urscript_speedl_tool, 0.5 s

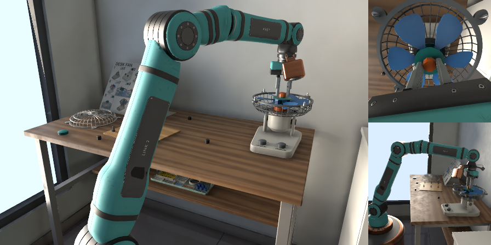R 396 237 1090, 0 100 0, 98 0 -21, 29. Base. Camera 441, 0 32 95, 100 0 0

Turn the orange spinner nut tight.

speedl(in_tool([-0.001, 0.000, 0.000, 0.00, 0.00, 0.01]), a=5)
rq_move(166)
set_base([0.000, 0.000, 0.000])
